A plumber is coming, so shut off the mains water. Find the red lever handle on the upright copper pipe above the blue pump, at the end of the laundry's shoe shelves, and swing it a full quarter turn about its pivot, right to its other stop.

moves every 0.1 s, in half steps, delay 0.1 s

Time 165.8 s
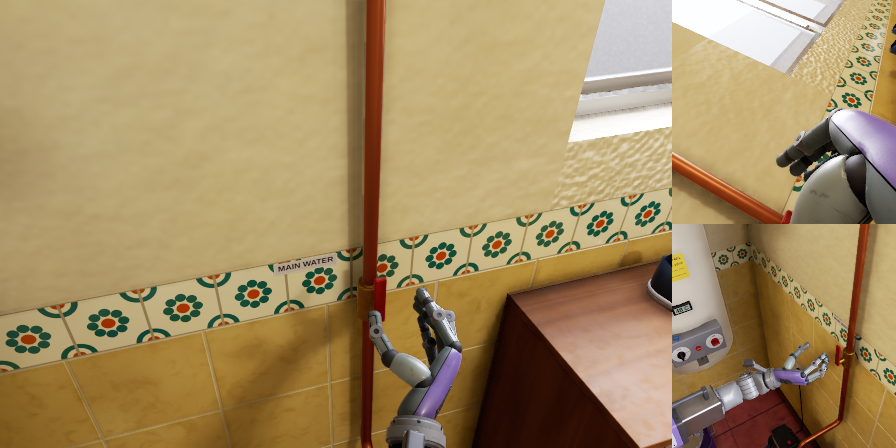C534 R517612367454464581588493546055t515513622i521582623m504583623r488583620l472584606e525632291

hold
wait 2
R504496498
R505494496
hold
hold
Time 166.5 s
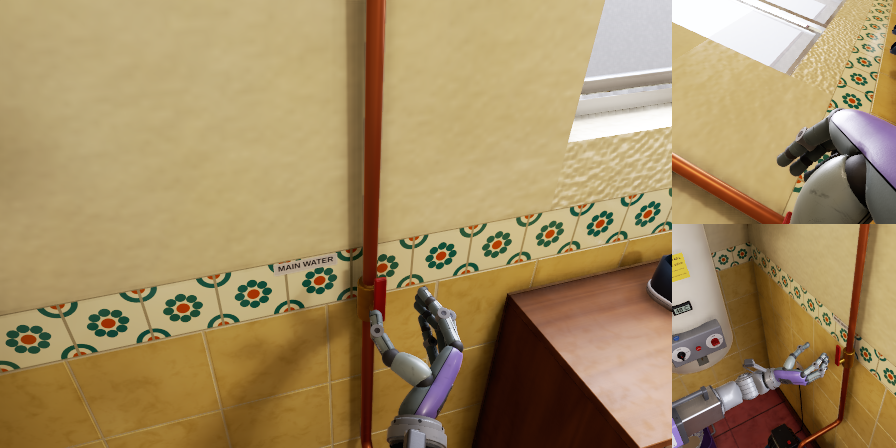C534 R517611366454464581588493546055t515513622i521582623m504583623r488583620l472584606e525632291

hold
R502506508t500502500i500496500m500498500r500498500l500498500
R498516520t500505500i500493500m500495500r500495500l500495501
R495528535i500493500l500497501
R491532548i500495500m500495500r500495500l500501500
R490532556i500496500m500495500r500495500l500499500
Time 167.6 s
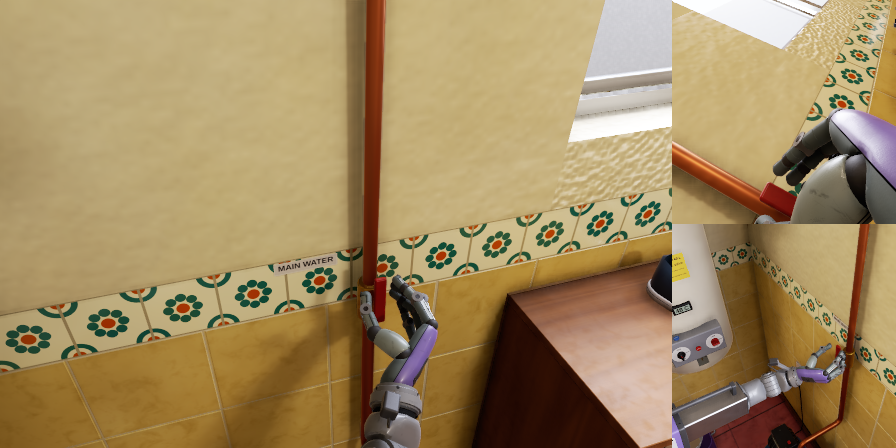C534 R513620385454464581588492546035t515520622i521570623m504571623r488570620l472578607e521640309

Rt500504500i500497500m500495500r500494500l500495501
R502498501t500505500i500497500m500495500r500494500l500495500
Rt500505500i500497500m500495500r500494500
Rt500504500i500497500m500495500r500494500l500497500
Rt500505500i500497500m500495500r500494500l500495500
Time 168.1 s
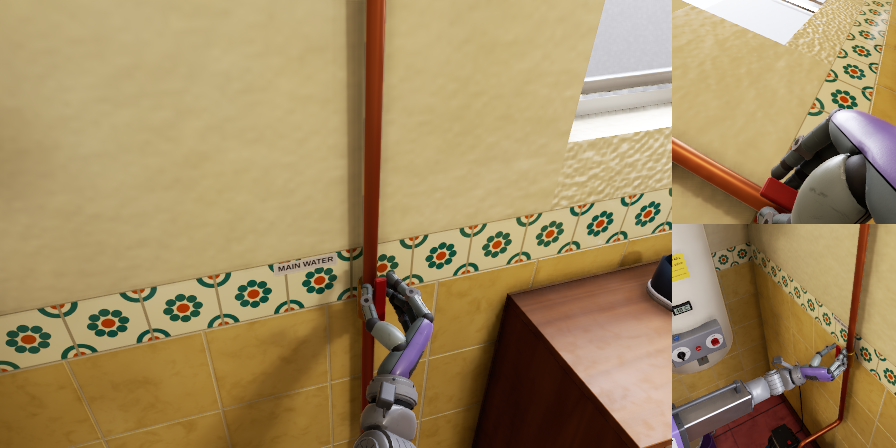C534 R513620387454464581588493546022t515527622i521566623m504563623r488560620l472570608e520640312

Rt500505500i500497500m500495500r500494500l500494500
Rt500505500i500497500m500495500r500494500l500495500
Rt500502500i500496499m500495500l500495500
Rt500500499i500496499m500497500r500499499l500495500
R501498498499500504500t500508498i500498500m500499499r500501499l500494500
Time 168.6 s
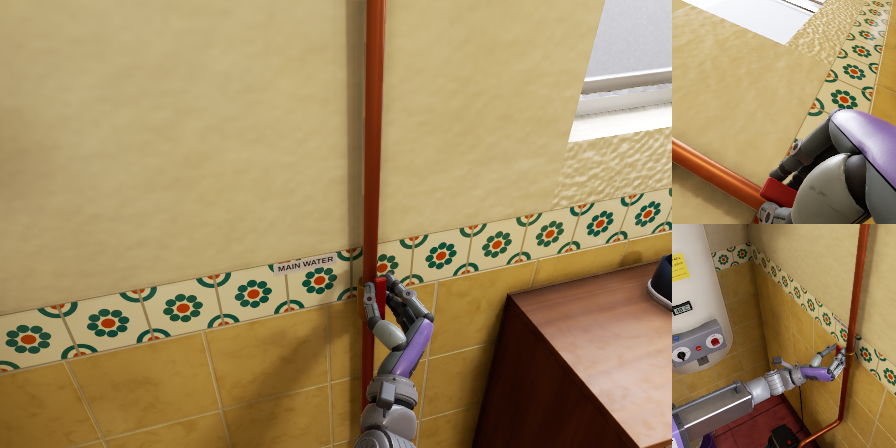C534 R513620387454464581588493546013t515531622i521562622m504556623r487553620l472563608e520640312

R504498498498500511500t502520492i499493498m500496497l500495500
R510500500496500519500t503530487i499487496m500493496r500500499
R518500503491500530500t504531485i499485495m501491496r501496498l501498500
R525502503490500539500r501495498l501497499
R528504505488500543500i500489497m501493497
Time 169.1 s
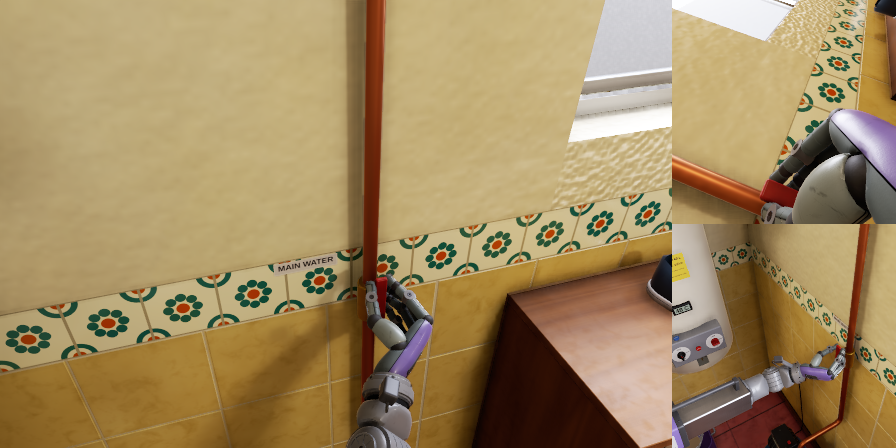C534 R514620388459461582588507547010t514531622i520558622m504555622r488554619l472559608e519638312

R528508505488502543500t506533484r500497499l500497500
R527510504487502544500m500494497l500501500
R527510504487502544500t506533484l500499500
R527512504487500544500l500497499
R527514504485502543500
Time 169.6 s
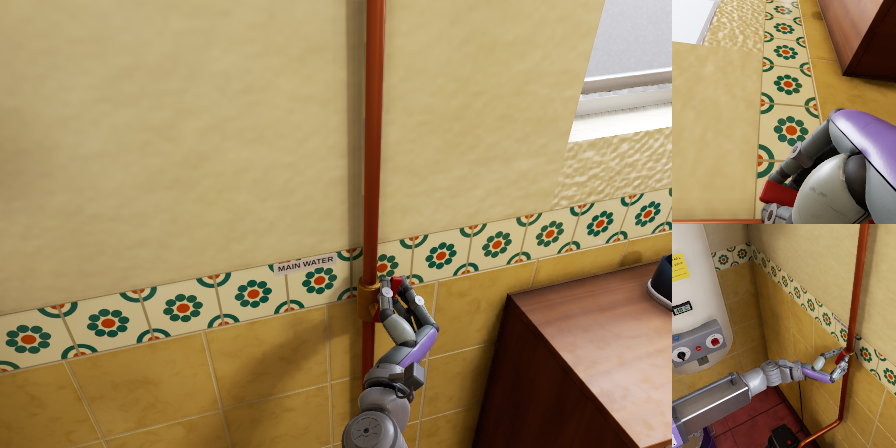C534 R518622389473457586579541545010t514531622i521558622m505555622r487554619l473560608e518632311

R527516504485502543500
R522516503488502543500t507533484l499500500
R522518503487500544500
R520520502487500544500
R520522502485500543500
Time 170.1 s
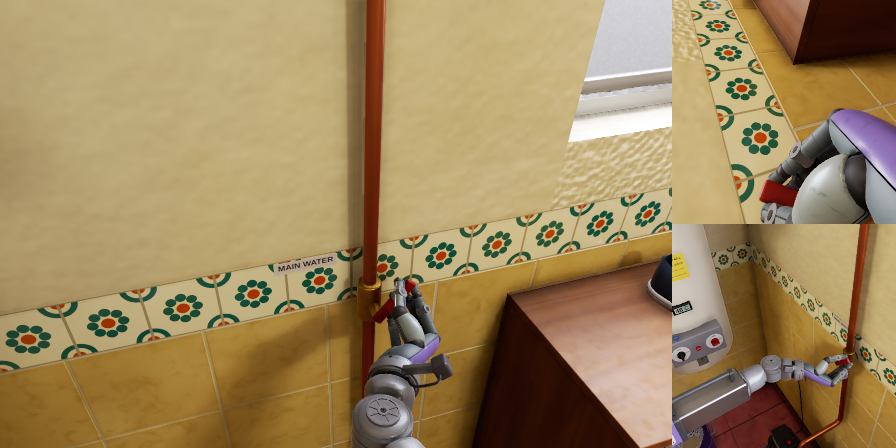C534 R523625391488460591559570539010t514531622i521558622m505555622r487554619l472560608e519627311

R516522501485502543500
R514522500485502543500
R514524500486500541500
R512524501488500543500
R510524500487500544500
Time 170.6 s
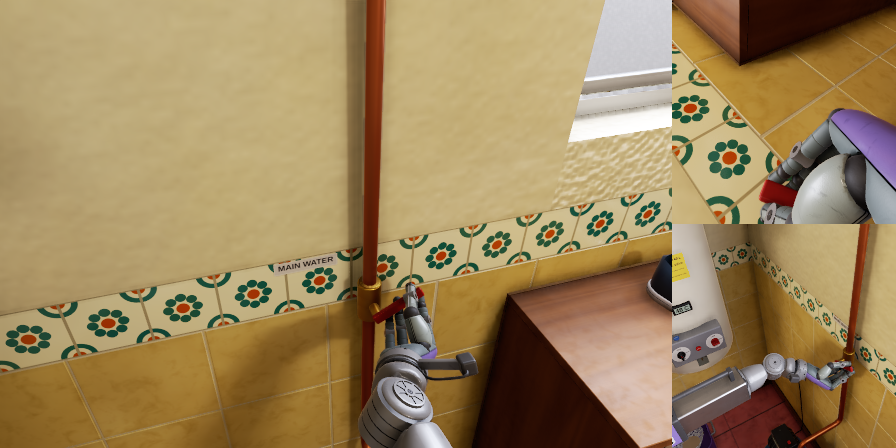C534 R526630391501468595532590530010t514531622i521558622m505555622r487554619l472560608e522622312

R508524498485500543500
R506526499485500543500t508533483
R504526498485500543500
R502524497486500541500
R501520496488500535500
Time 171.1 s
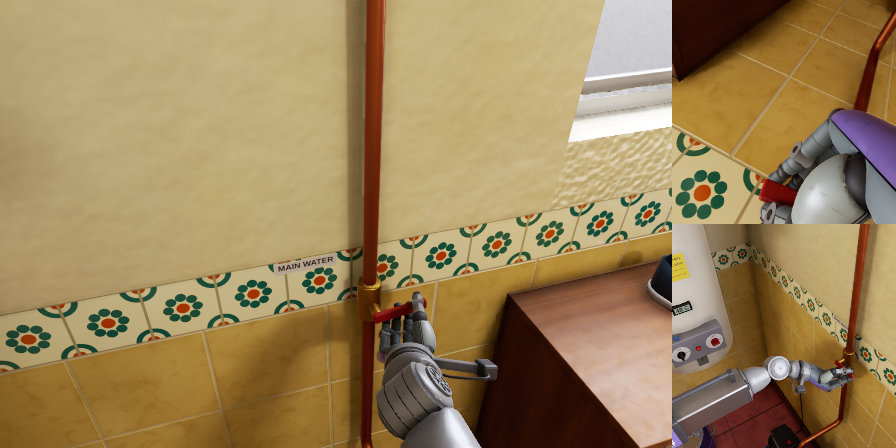C534 R527635392510480597498598520010t515531622i521558622m505555622r487554619l472560608e526618314

R499516497491500528500
R499512497494500520500
R499512497i499492497
R499510497495498507500t509535483i499493498m500495498r501498499
Ri499495498m500496498
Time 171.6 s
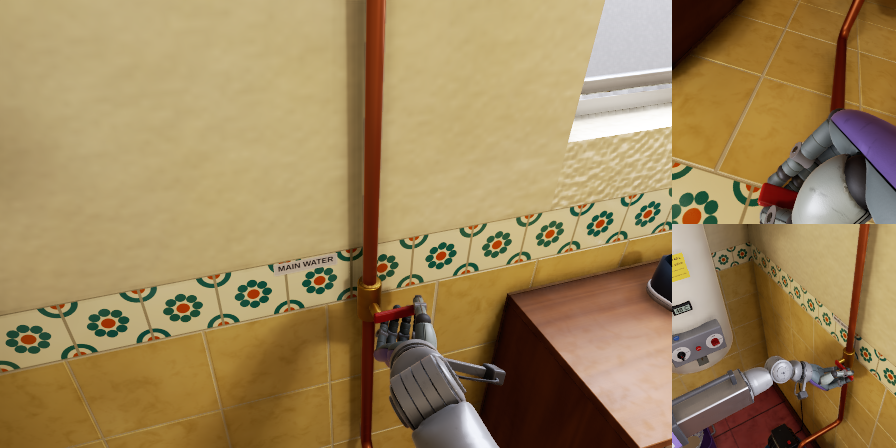C534 R527637392513486598482597516011t514529622i521556621m505554622r487554619l472561608e529617315

R502510497498500503500
hold
hold
R502508497498500499500t507528490i500496499m500497499r500499500
R502506497498500496500t502510498i500499500m500499500l500499500
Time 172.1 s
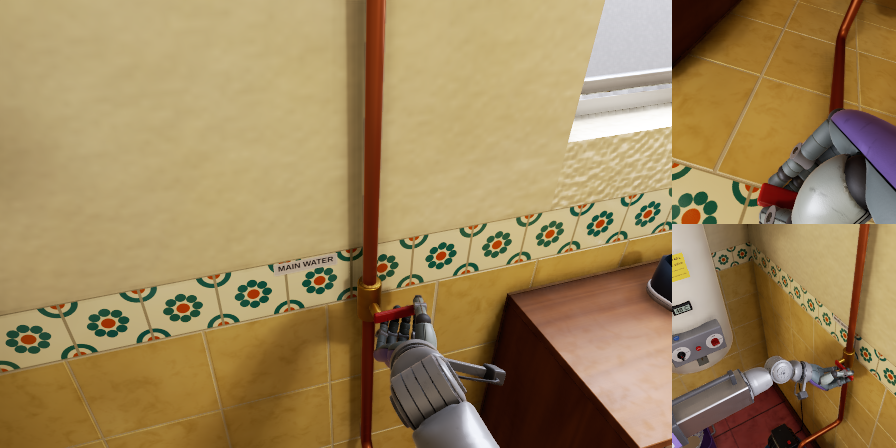C534 R527637392513486598482597516011t514529622i520556621m505554622r488554619l472561608e529617315

R502504497501500491500t500499500i500501500m500501500r500501500l500501500
R504498498503500485500
R504492498505500482500t500501499i500501500r500502500l500502500
R504488498506500480500t500501499i500502500m500502500r500502500l500502500
R506490487505500486500t500498500i500503501m500503500r500503500l500504500
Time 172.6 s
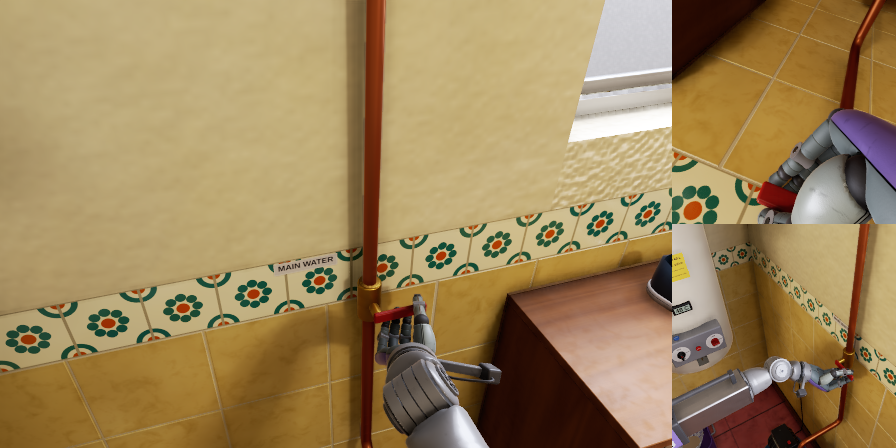C534 R527637392511483598493598518015t514527623i520558622m505556623r488556619l473562608e528618314

R510494475t500496500i500507501m500510501r500507500l499507500
R517496451t501495500i500512501m500512500r500511500l500509500
R522498430t501495500i500513500m500515499r500510500l500508500
R524498417t501493500i500511500m500512499r500511499l500509499
R524500419t500492499i500508499m500510499r500511500l500510498
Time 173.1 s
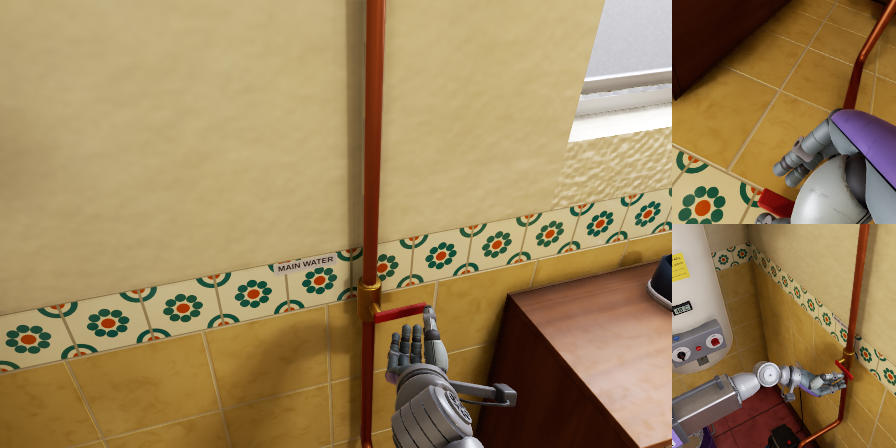C534 R530636381510481598497598520037t515521622i520573624m504573623r488569620l472573608e530618305

R521498427t500490500i500508499m500508500r500512500l500511498
R519498438t500491500i500508500m500508500r500511500l500508498
R513498456t500495500l500505499
R510498471t500499500
R506498487
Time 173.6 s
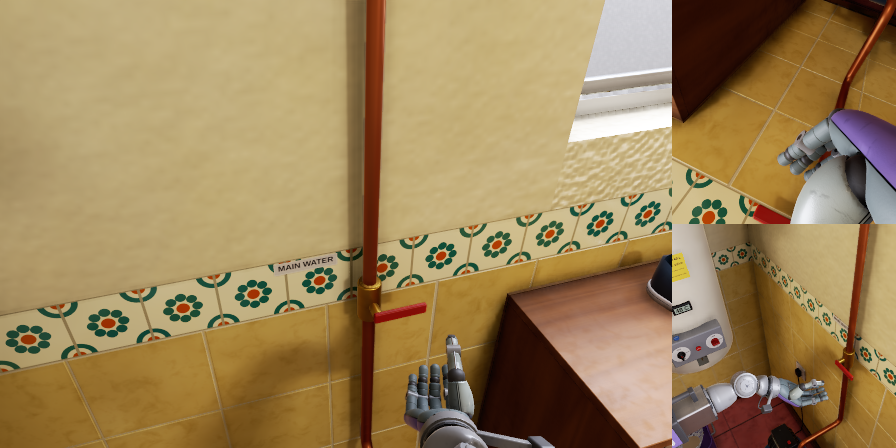C534 R534636366510481598497598520060t515510622i521585623m504585623r488585619l473586605e534618289

hold
hold
R501500498
hold
hold
hold
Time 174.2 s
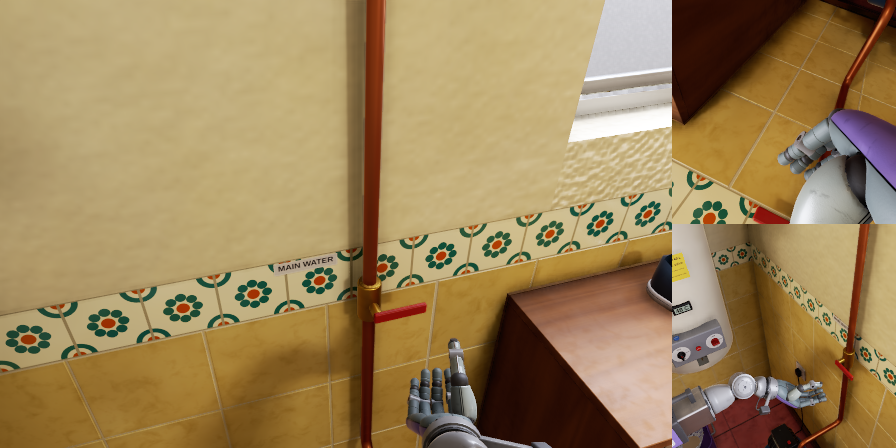C534 R535636365510481598497598520060t515510622i521585623m504585623r488585619l473587605e535618287

hold
hold
hold
hold
hold
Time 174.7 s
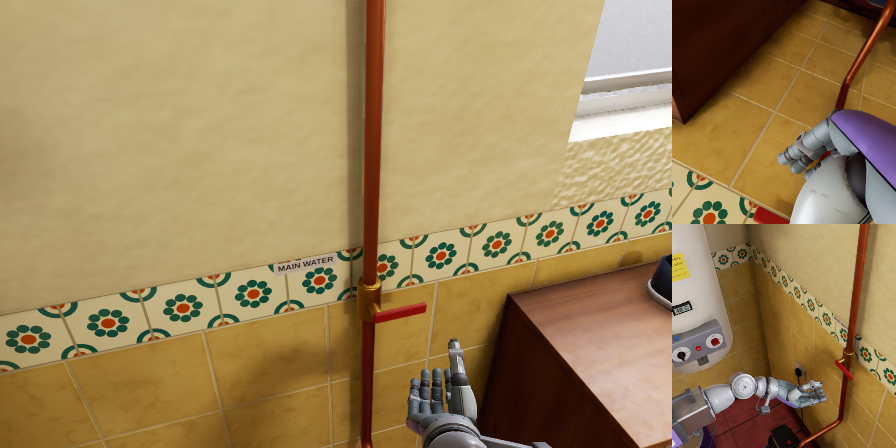C534 R535636365510481598497598520060t515510622i521585623m504585623r488585619l473587605e535618287

done
